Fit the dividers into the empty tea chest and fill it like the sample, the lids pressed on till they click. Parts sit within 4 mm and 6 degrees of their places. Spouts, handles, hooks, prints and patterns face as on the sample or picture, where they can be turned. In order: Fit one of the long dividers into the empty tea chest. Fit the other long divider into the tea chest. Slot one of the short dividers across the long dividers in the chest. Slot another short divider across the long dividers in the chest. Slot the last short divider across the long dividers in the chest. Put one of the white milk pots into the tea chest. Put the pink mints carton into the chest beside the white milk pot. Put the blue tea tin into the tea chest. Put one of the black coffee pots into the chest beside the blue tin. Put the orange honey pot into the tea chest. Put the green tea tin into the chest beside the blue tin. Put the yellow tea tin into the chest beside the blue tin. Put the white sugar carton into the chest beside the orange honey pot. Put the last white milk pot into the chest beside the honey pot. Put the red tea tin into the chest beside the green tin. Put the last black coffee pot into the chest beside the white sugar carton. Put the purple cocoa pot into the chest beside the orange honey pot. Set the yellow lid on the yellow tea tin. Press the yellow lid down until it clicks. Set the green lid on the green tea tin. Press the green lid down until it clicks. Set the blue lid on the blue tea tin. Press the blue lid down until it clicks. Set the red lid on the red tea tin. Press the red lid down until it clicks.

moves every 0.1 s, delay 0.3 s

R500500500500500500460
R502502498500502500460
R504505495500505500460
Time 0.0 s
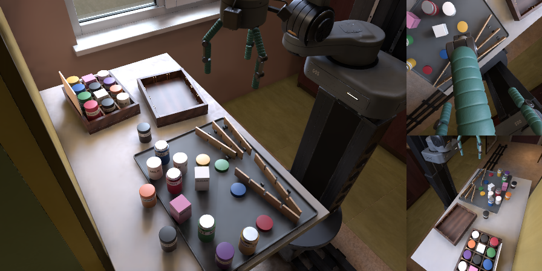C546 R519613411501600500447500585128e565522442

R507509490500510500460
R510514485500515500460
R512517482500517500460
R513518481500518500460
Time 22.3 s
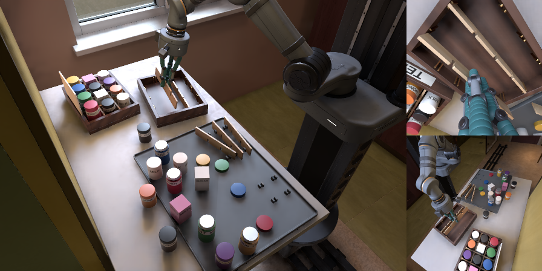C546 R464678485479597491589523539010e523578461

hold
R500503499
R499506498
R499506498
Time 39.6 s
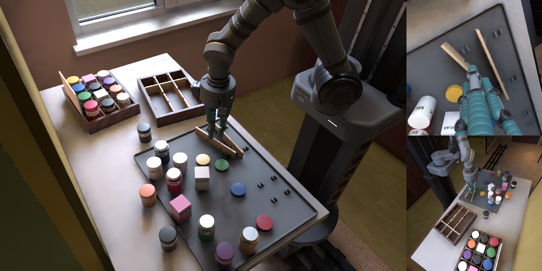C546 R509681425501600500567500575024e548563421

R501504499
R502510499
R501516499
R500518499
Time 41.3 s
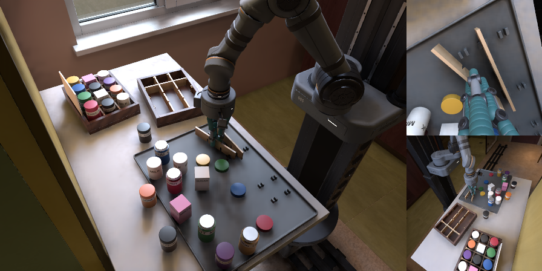C546 R510690425501600500567500574011e542567421

R500490500
R500480500
R499471502500499500500
R497469505500497500500
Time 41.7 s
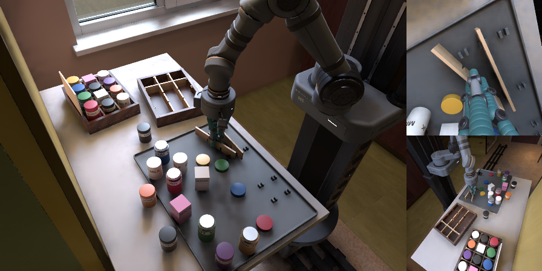C546 R510690425501600500567500574010e542567421

R489476516498491500500
R481486528497486500500
R476493535496482500500
R475496536496481501500
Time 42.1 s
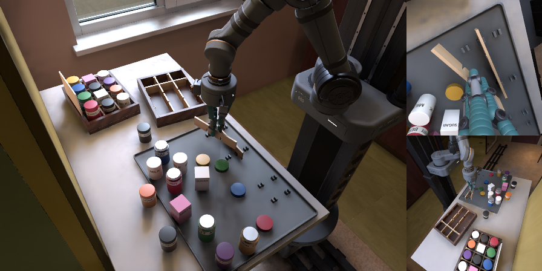C546 R509678426500600499565500576010e549562421

R476498535496481502500e480510526
R476498536496481502500
R476499536496481501500
R475500537496481501500
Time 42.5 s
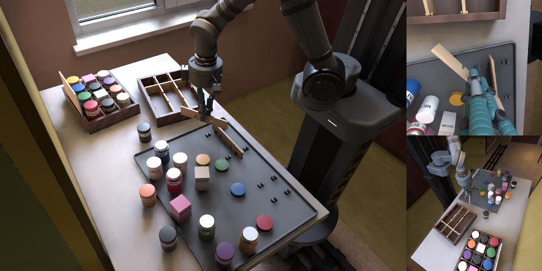C546 R499675441501600493543506590010e543562430

R475501537496481502500
R476500536496481502500
R477500535496481502500
R476501536496481502500
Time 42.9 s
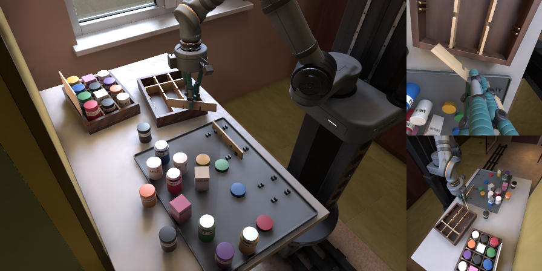C546 R488675456502599487516513598010e532567443

R476503535496482502500
R476503535496482502500
R478504533496483502500
R480505529497485501500
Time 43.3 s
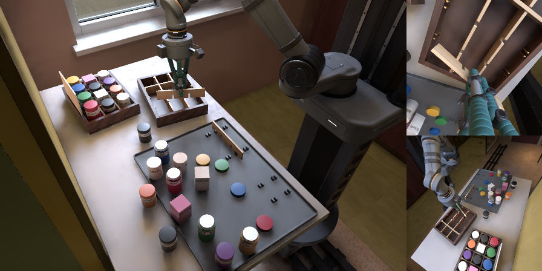C546 R479675470504598482491518598010e522573458

R486508521498489501500
R492509512499493501500
R496506505
hold
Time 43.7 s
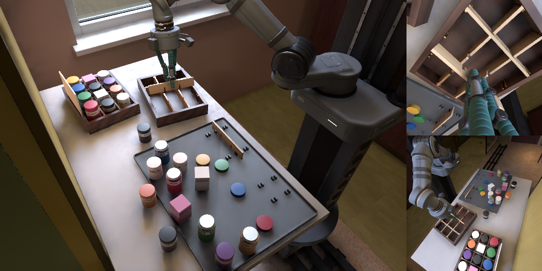C546 R469677485509597477465524590010e512582473

R500500499500500501500
hold
hold
R500503501
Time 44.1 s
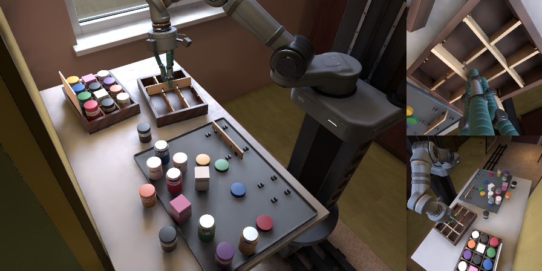C546 R468679487509597477461525589010e509586477

R501505501
R501505501
R501503501
R501503500500500499500
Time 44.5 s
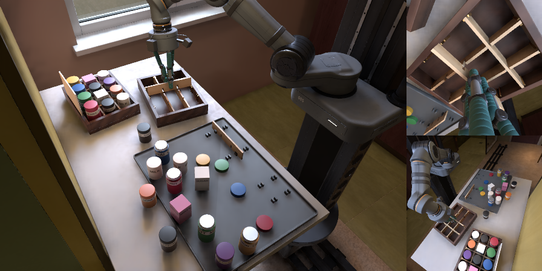C546 R468679487508597477461524589010e509586476

R500504500501500498500
R499503500
R498502501
R498501502
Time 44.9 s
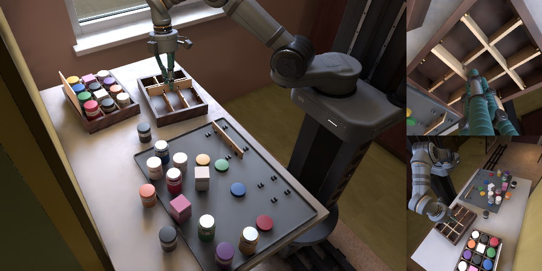C546 R468681487509597477461525589010e509587477

R499501502
R500501501506500503500
R501501499512500505500
R501501497516500506500
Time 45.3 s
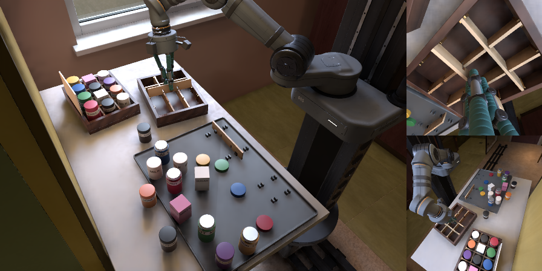C546 R468682487510597478461525589010e508588477

R501502497515500506500
R501501498
R501500499503500501500
hold
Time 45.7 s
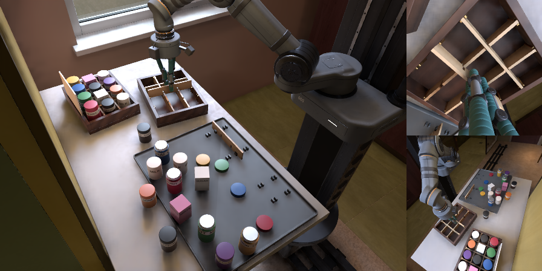C546 R468682486503600494460506592010e512583468

hold
R500504500
R500508500
R500512500
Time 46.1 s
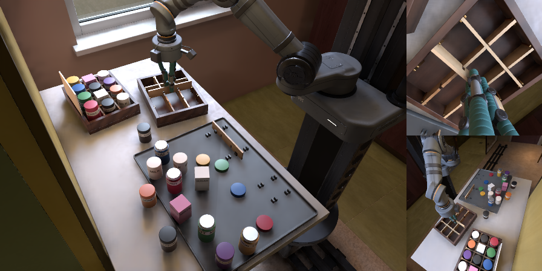C546 R468683486501600499460501592010e514580463

R500513500
R500513500
R500509500
R500505500
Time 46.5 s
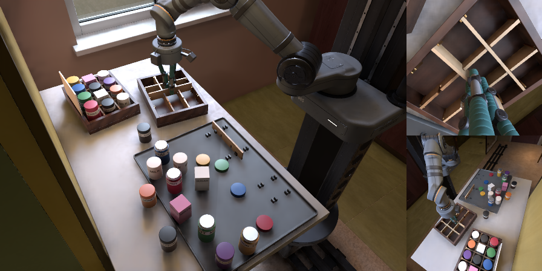C546 R468686486501600499460501592010e513582463

hold
hold
R500501500
R500500500500500499510
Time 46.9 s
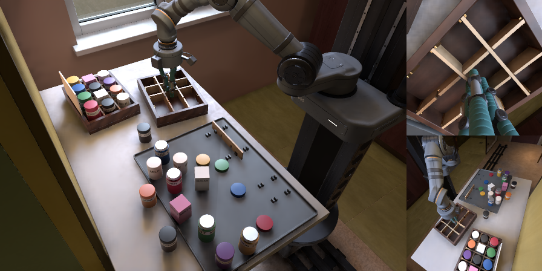C546 R468689486500600499460501592010e513583464

R500500500500500500507
hold
hold
R500498500
R500491500
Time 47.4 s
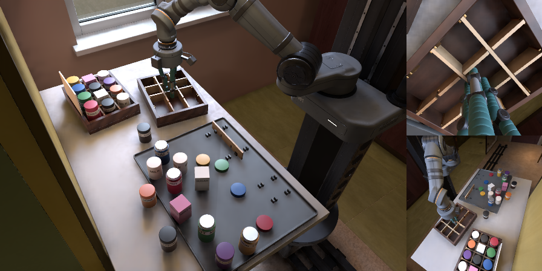C546 R468689486500600499460501592017e513583464

R500483499501500499507
R502479497500502499500
R505479494500504500500
R512484488500509500500
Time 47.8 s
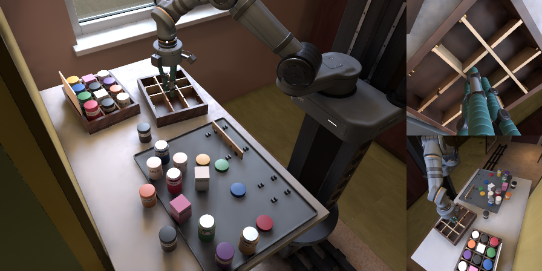C546 R468686486500600499460501592018e513582464

R519491480500514500500
R522495475500517500500
R523497474500518500500
R523498474500518499500
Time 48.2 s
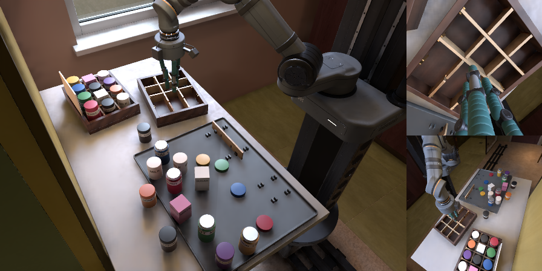C546 R472678482500600499469501595025e517577460

R523499475500518499500e518493478
R523499474500518499500
R524499474500518499500
R523500474500518499500
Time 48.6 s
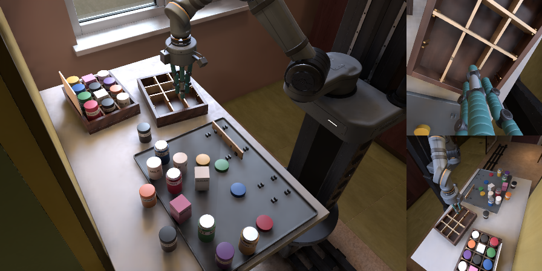C546 R480677473500600500492500600025e525571451

R523500475499518500500
R523500474500518500500
R523500474500519499500
R523500474500518499500
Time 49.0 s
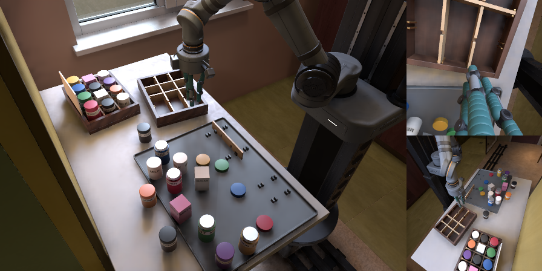C546 R491677460500600500522500597025e533568442

R523501474499518499500
R523501475500518500500
R523501474500518500500
R523502474500518499500
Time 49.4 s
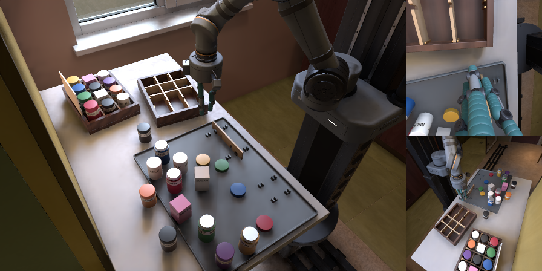C546 R500677451500600500545500589025e542564434

R523503475500518499500
R522504475500518500500
R521505476499517500500
R517507482499513499500
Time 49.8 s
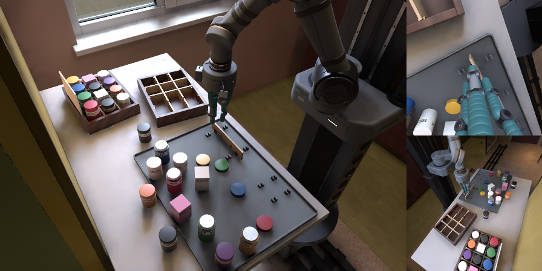C546 R512678438501600500570500571025e550561427

R510509489500508499500
R504506495
R502502498500501500500
hold
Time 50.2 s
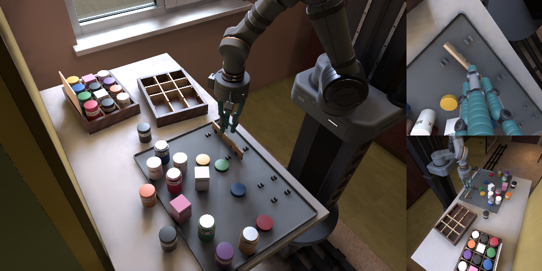C546 R520680429501600500584500554025e556560422

hold
R499505500
R499510500
R500515500
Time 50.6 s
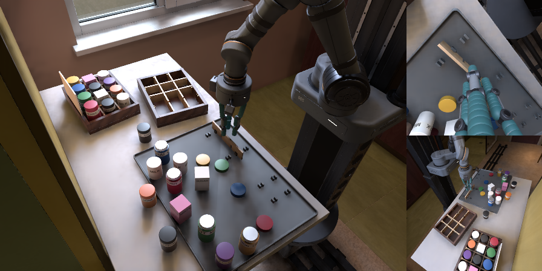C546 R520681429501600500585500553025e556561421

R500518500
R500516500
R500511500
R500505500
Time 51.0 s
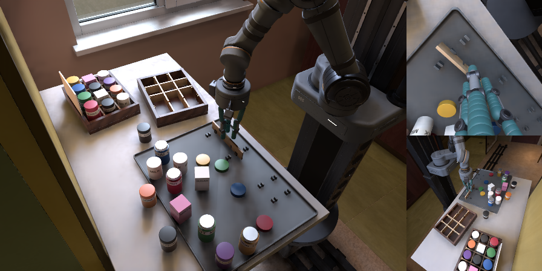C546 R520686429501600500585499553025e553562422

hold
hold
R500500499500500500475
hold
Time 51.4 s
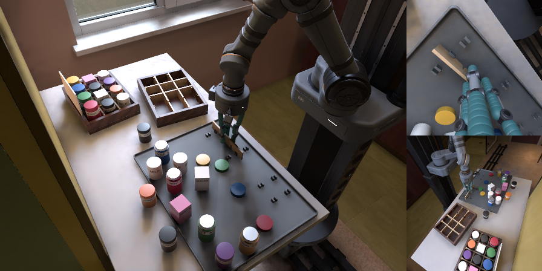C546 R520690429501600500585499553025e549565423

R500500500
hold
hold
hold
hold
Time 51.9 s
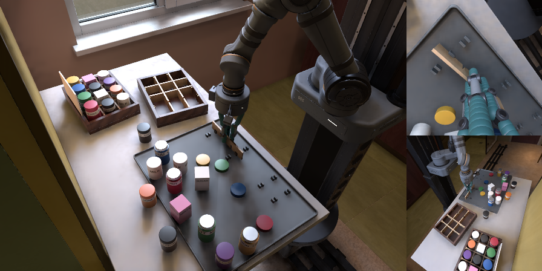C546 R520690428501600500585499553012e549565422

hold
R500490500
R498480502499498500500
R492473508498492500500
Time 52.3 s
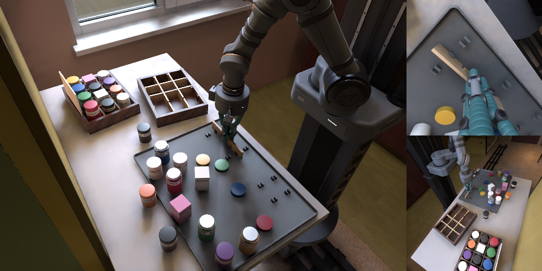C546 R520690428501600500585499553011e549565423

R484471515498486501500
R479477520497483501500
R478486522497482501500
R477492522496481501500
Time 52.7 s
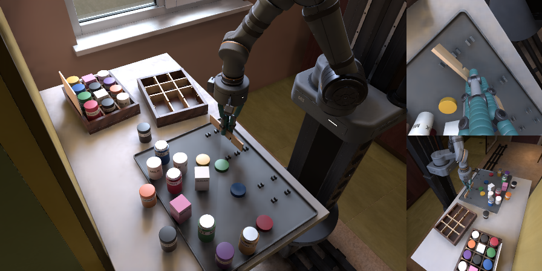C546 R518681431500600498580501559010e553561423

R477494522496480501500
R477496522497480502500
R478498522497481502500
R478499522497481502500
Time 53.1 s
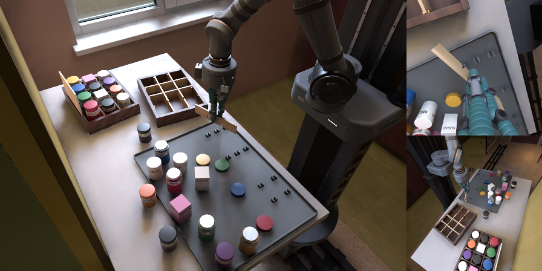C546 R508675440500600493561506579010e550560429

R478499521497481502500
R478500521496481502500e481512520
R478500521496481502500
R478500522497480502500
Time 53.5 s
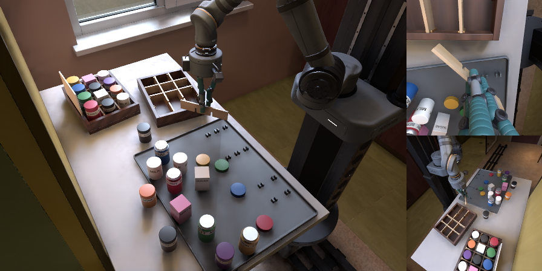C546 R499674449500599488536511593010e541563437

R478501522497480502500
R478502522497481502500
R478502521497481502500
R478502521497481502500
